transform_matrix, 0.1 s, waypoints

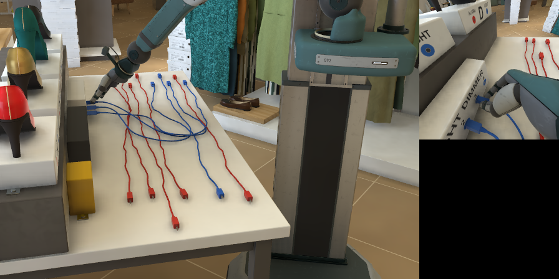R -78 -751 39, 47 -53 -70, -88 -36 -32, 0, tips 17 37 123, 16 58 125, 7 45 63. Base. Camera 1488 -177 628, -91 -11 -41, -12 99 2
matrix: 0.082 -0.877 0.474 -0.078 -0.769 -0.358 -0.529 -0.751 0.634 -0.321 -0.704 0.039; gripper: 0.000; thumb: 0.017 0.037 0.123; index: 0.016 0.058 0.125; middle: 0.007 0.045 0.063
base: 0.000 0.000 0.000

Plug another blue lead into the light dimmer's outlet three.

matrix: 0.099 -0.877 0.470 -0.078 -0.759 -0.372 -0.534 -0.750 0.643 -0.304 -0.703 0.040; thumb: 0.020 0.063 0.112; index: 0.021 0.032 0.113; middle: 0.007 0.044 0.064
base: 0.000 0.000 -0.001
